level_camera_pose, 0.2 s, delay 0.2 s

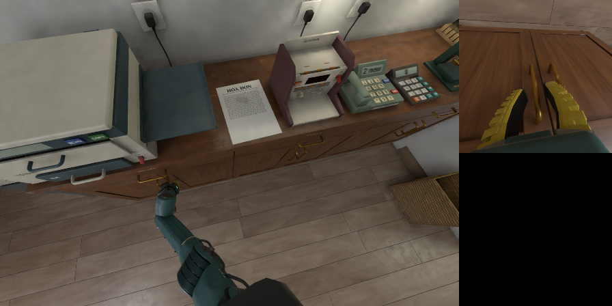R -314 828 141, -28 84 46, -86 0 -51, 36. Base. Camera 1314, 0 93 36, 100 0 0
R421707285472584546414500449036 B500500500

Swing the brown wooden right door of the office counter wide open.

R421707285472584546414500449000
